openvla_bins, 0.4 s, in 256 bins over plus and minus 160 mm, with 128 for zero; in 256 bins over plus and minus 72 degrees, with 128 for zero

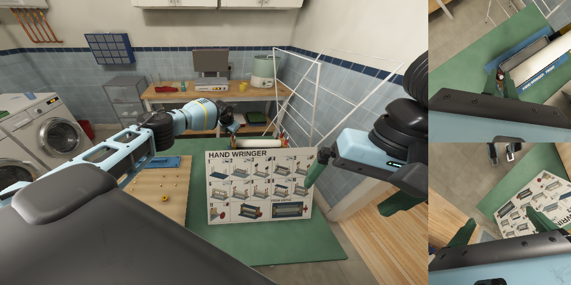R 247 97 270, 0 77 64, -89 -29 35, 110. L 107 -49 795, 34 44 83, 70 47 -54, 15. Base. Head 27 40. Camera 1440, 0 -77 -64

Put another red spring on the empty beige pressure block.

128 128 128 128 128 128 255 128 128 128 128 128 128 68 128 128 128 128 128
